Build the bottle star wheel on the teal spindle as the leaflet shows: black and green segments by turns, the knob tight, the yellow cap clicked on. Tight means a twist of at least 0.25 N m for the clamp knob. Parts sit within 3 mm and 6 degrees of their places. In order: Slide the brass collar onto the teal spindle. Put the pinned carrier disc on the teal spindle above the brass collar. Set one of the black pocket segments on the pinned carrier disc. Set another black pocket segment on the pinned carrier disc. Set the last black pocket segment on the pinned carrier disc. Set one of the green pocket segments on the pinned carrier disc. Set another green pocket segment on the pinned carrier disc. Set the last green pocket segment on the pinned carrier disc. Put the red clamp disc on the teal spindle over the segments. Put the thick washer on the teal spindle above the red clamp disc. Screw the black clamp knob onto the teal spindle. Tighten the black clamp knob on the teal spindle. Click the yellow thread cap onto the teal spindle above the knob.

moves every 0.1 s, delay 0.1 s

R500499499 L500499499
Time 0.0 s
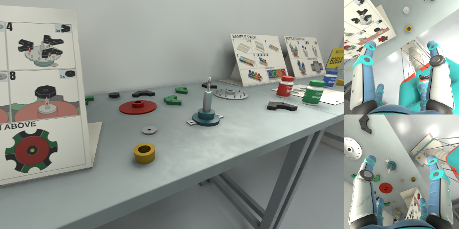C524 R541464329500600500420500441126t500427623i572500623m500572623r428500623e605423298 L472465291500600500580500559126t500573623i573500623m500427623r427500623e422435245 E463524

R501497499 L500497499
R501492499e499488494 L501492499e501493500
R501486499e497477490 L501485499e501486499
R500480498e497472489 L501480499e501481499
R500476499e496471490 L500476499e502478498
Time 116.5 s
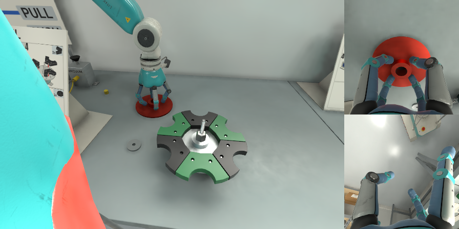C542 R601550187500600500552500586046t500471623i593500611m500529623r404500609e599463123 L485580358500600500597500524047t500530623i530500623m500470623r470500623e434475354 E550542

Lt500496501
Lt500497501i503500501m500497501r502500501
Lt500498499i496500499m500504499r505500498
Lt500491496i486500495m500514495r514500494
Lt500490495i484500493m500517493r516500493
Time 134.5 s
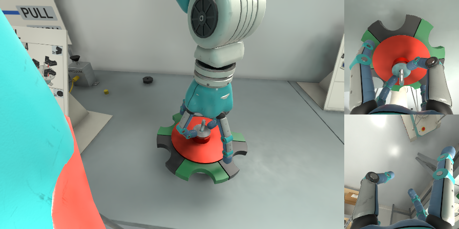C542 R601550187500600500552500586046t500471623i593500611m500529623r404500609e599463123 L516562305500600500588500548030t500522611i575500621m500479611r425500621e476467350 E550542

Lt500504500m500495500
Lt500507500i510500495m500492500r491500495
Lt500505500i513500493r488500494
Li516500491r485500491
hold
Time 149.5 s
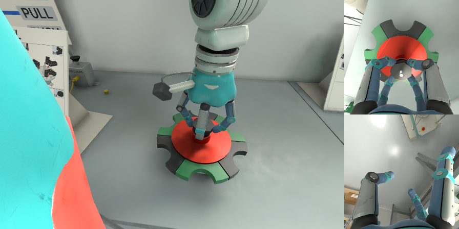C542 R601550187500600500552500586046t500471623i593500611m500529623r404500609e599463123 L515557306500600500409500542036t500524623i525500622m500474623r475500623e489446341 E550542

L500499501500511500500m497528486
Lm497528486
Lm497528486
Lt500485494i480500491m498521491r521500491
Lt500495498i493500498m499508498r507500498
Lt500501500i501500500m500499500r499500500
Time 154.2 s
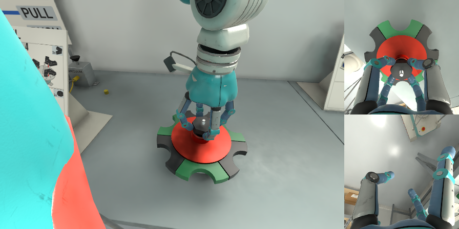C542 R601550187500600500552500586046t500471623i593500611m500529623r404500609e599463123 L516557306500600500496500600038t500526623i526500622m500474623r474500623e468476352 E550542

L499498500500553500500t500491497i487500496m500515494r513500495
L499498500500554500500m500516494r514500495e506488499
L500498500500554500500
L500498500500555500500
L499498500500555500500t500493497i490500496m500512495r511500496e507488498
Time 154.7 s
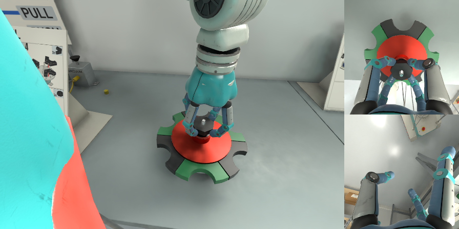C542 R601550187500600500552500586046t500471623i593500611m500529623r404500609e599463123 L516557306500600500582500558038t500525622i525500622m500474623r474500623e471470352 E550542

L499498500500554500500t500495498i493500497m500509497r508500497
L500498500500554500500t500494498i492500497m500511496r509500496
L500498500500554500500t500493498i491500497m500512496r511500496e506488498
L500498500500554500500t500491497i488500496m500515495r514500495
L500498500500554501500i488500495m500515494
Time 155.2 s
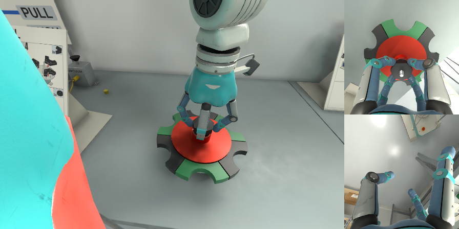C542 R601549187500600500552500586046t500471623i593500611m500529623r404500609e599463123 L516556306501600500592500460038t500526623i526500622m500474623r474500623e474464351 E550542

L500498501500555501500e507488497
L500498501500555500500t500495498i493500498m500510497r508500497
L500498500500554500500t500494498i492500498r510500497e509488495
L500498500500554500500t500493497i491500497m500511496r511500496
L500498501500554500500t500492497i489500496m500513495r512500496
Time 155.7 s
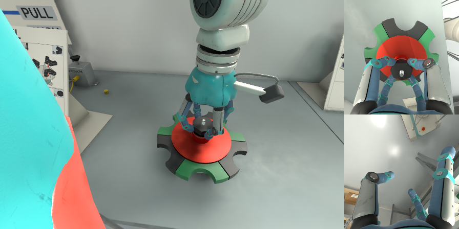C542 R601550187500600500552500586046t500471623i593500611m500529623r404500609e599463123 L516557306500600500514500401038t500526623i526500622m500474623r474500623e478458349 E550542

L500498501500554500500i490500496e509488494
L500498500500554500500
L500498500501555500500
L500498500500555500500
L500498500500554500500e510488492
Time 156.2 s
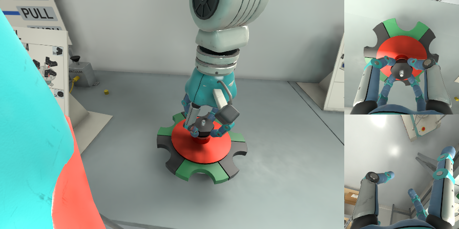C542 R601550187500600500552500586046t500471623i593500611m500529623r404500609e599464123 L516557306500600500422500437038t500526623i526500622m500475623r474500623e483453346 E550542

L500498500500554500500
L500498500501554500500
L500498500501555500500
L500498500500555500500e512487488
L500498500500550501500
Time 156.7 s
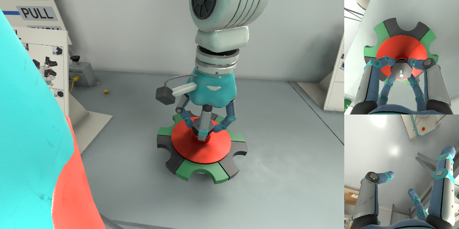C542 R601550187500600500552500586046t500471623i593500611m500529623r404500609e599464123 L516557306500600500403500523038t500526623i526500622m500474623r475500623e488447342 E550542

L500498500500532500500
hold
hold
L500498500501500500500
hold
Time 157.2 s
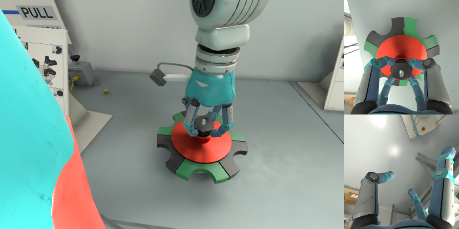C542 R601549187500600500552500586046t500471623i593500611m500529623r404500609e599463123 L516557306500600500433500574038t500525623i526500622m500474623r475500623e491444339 E550542

hold
Lt500494498i492500497m500510497r508500497
Lt500498499i497500499m500503499r503500499
Lt500501500i501500500m500499500r499500500
Lt500502500i502500500m500498500r498500500
Lt500503500i503500500m500497500r497500500
Lt500504500i504500500m500496500r496500500
Lr496500500
Lt500503500i502500500m500497500r497500500
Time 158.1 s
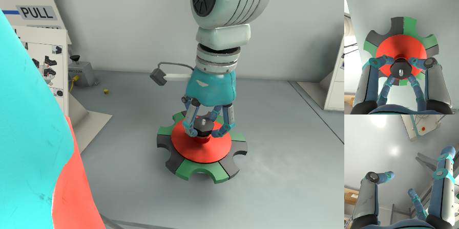C542 R601549187500600500552500586046t500471623i593500611m500529623r404500609e599463123 L516557306500600501433500574045t500529623i530500623m500471623r471500623e491443338 E550542

Lr497500500
Li501500500
L500499500500496500500
L500499500500478500500
L499499499500458500500
L499499499499449500500
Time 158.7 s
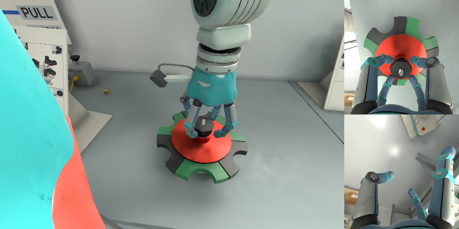C542 R601549187500600500552500586046t500471623i593500611m500529623r404500609e599463123 L516557306500600501423500564051t500532623i532500623m500468623r467500623e490444339 E550542

L499499500500447499500
L499499500500447499500e491509508
L499499499500447500500
L500499499500447500500
L500499500500447500500
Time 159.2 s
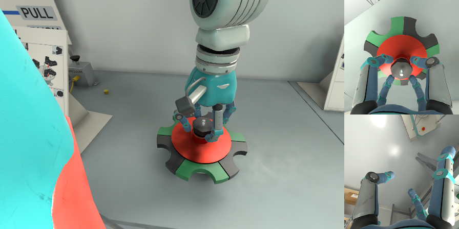C542 R601550187500600500552500586046t500471623i593500611m500529623r404500609e599463123 L516557306500600500404500471051t500532623i532500623m500468623r467500623e485450344 E550542

L499498500500447499500e491510506
L499499500500447499500
L499499499500447500500
L499499500500447500500e494508504
L500499500500447500500
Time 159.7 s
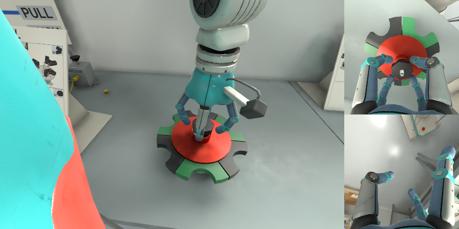C542 R601550187500600500552500586046t500471623i593500611m500529623r404500609e599463123 L516557306500600500473500404051t500532623i532500623m500468623r467500623e480457348 E550542

L500498499500447499500
L499499499500447499500
L499499500500447500500e494509503
L499499500500447500500
L500499499501447500500
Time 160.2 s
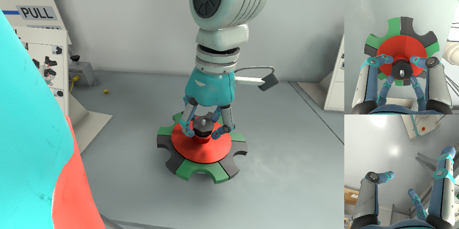C542 R601550187500600500552500586046t500471623i593500611m500529623r404500609e599463123 L516557306500600500567500426051t500532623i532500623m500468623r467500623e476462350 E550542

L500499500501447500500
L499499500500447500500e494509502
L499499499500447499500
L500499499500447499500
L499499499500448500500e494510502
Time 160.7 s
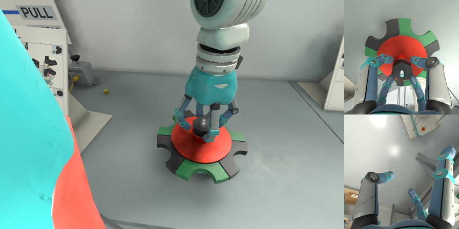C542 R601549187500600500552500586046t500471623i593500611m500529623r404500609e599463123 L516556306500600500599500517051t500532623i532500623m500468623r467500623e472467351 E550542

L499499500500447500500
L500499500500447500500
L500499500500447500500t500497500i497500500m500505499r504500500e496510500
L499499500501447500500t500496500i496500500r505500500
L499498499501451500500m500505500
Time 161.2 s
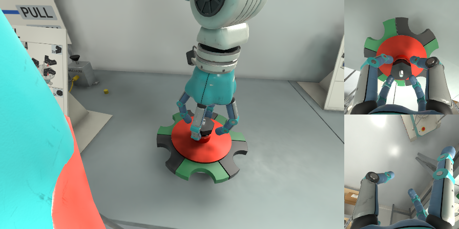C542 R601549187500600500552500586046t500471623i593500611m500529623r404500609e599463123 L516556306500600500539500592050t500532623i532500623m500468623r468500623e469473352 E550542

L499499499500471500500t500496500i496500500m500504500r505500500
L500499500500495500500i496500500
L500499500500521500500i497500500m500504499r504500499e503494500
L500499500500541500500t500492497i488500496m500514495r514500495
L499499500500550500500t500486494i479500491m500523490r522500490
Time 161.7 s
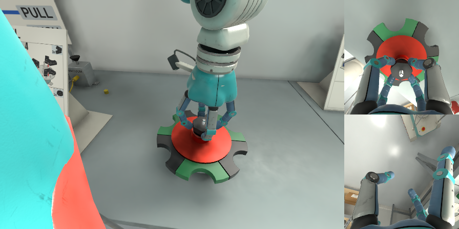C542 R601549187500600500552500586046t500471623i593500611m500529623r404500609e599463123 L516556306500600500508500600041t500527623i527500623m500472623r473500623e468475352 E550542

L499499500500553500500i480500491m500521490r520500491e506489499
L499498500500553500500t500490496i483500493m500519492r518500492
L499498500500553500500t500491496i485500494m500517493r516500493e507488498
L499498500500553500500i486500494
L499498500500553500500t500492497m500516494r515500494
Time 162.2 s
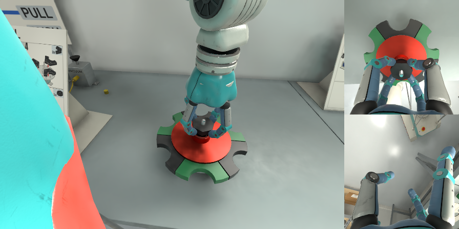C542 R601549187500600500552500586046t500471623i593500611m500529623r404500609e599463123 L516557306500600500582500557037t500525622i525500622m500474623r475500622e471469352 E550542

L499498500500554500500e507489497
L499498501500554501500
L500498501500553501500
L500498501500553500500e507488497
L499498501500553500500
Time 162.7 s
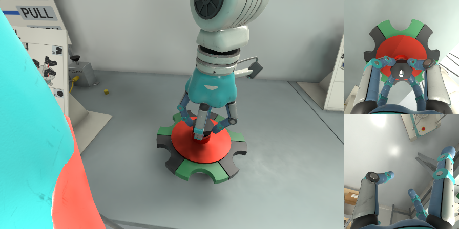C542 R601550187500600500552500586046t500471623i593500611m500529623r404500609e599463123 L516557306500600500588500452038t500525622i525500622m500474623r475500622e475464351 E550542

L500498501500553500500
L500498501500553500500e507490496
L500498501500554500500
L500498501500554500500e508489495
L500498501500553500500
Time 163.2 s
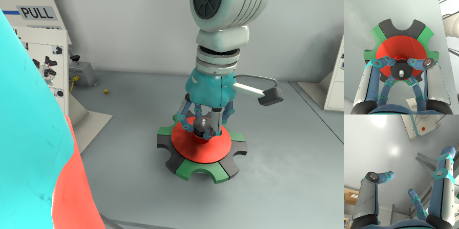C542 R601550187500600500552500586046t500471623i593500611m500529623r404500609e599463123 L516557306500600500517500401038t500525622i526500622m500474623r475500622e479459349 E550542

L500498501500553500500e509488494
L500498501500553500500
L500498501500553500500
L501498500500554500500e510487493
L501498500501554500500
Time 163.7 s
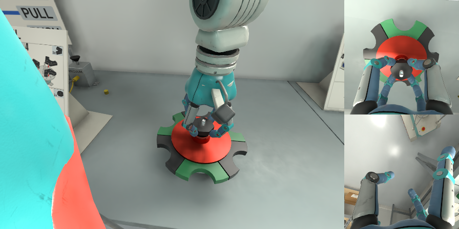C542 R601550187500600500552500586046t500471623i593500611m500529623r404500609e599463123 L515557306500600500420500440038t500525622i526500622m500474623r475500622e483453346 E550542

L501498500501553500500
L501498500500553500500e509488492
L501498500500553500500
L501498500500554500500
L501498500500550500500e511488489
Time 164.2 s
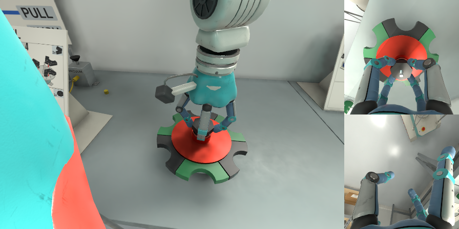C542 R601550187500600500552500586046t500471623i593500611m500529623r404500609e599463123 L516557306500600500407500536038t500525622i526500622m500474623r475500622e488447341 E550542

L500498500500531500500
L500498500500511500500
hold
hold
Lt500494497i489501496m500512495r511501495
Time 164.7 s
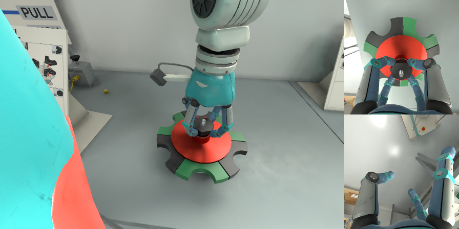C542 R601549187500600500552500586046t500471623i593500611m500529623r404500609e599463123 L516557306500600500434500575038t500525622i526500622m500474623r475500622e491444338 E550542

Lt500498499i496500499m500504499r504500499
Lt500501500i501500500m500499500r499500500
Lt500502500i502500500m500498500r498500500
Lt500503500i503500500m500497500r497500500
Lt500504500i503500500m500497500r496500500
Lt500503500
Lm500497500r497500500
L499499499500497500500t500502501i501500500r497500500
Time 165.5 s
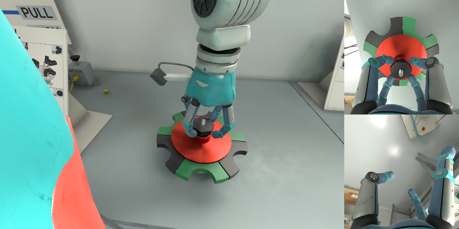C542 R601549187500600500552500586046t500471623i593500611m500529623r404500609e599463123 L516557306500600500434500575047t500530622i531500623m500470623r470500623e491443338 E550542

L499499499500478500500i502500500
L500499500500458500500m500499500
L499499500500449500500t500501500
L499499500500447499500
L499499499500447499500e491510508
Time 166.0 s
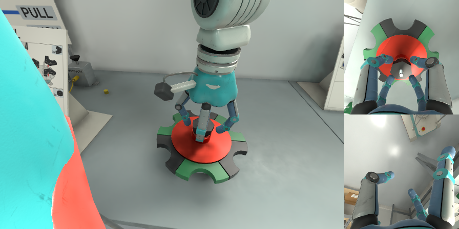C542 R601549187500600500552500586046t500471623i593500611m500529623r404500609e599463123 L516557306500600500402500522051t500532623i533500623m500468623r468500623e488447342 E550542

L499499499500447500500
L500499500500447500500
L500499500500447500500
L499498500500447500500e493509505
L499498499500447500500
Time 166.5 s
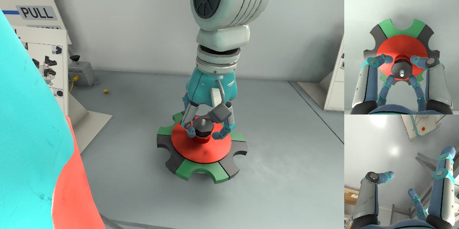C542 R601549187500600500552500586046t500471623i593500611m500529623r404500609e599463123 L516557306500600500422500437052t500533623i533500623m500468623r468500623e482453346 E550542

L500499499500447499500
L499500500500447499500
L499499500500447500500e493511504
L499498500500447500500
L500498499501447500500e495508503
